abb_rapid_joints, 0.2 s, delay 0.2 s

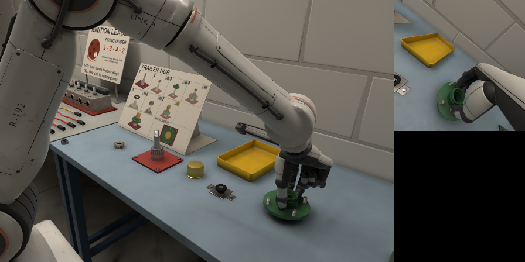R joints 27 20 106 35 32 -74, 651 -195 48, 0 0 -100, 100 9 0, 46, tips 21 31 177, 34 99 178, 9 97 178, -14 57 87, -30 57 78. Torso joints 413. Camera 28 -462 492, 66 64 -39, 71 -71 2
MoveAbsJ [26.5,20.2,106.1,35.0,32.2,-74.0], vmax, fine, tool0;
g_MoveTo 46.0;
Set_thumb [21.4,31.1,176.6];
Set_index [33.9,99.5,177.9];
Set_middle [8.7,97.2,177.5];
Set_ring [-13.7,57.0,86.6];
Set_little [-29.5,56.5,77.8];
Set_torso [413.0];

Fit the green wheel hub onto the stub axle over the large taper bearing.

MoveAbsJ [26.6,19.3,105.7,33.0,33.3,-72.4], vmax, fine, tool0;
g_MoveTo 31.3;
Set_thumb [23.5,63.1,168.4];
Set_index [31.4,83.6,174.2];
Set_middle [8.4,81.6,172.3];
Set_ring [-14.6,58.7,80.3];
Set_little [-30.1,58.4,73.0];
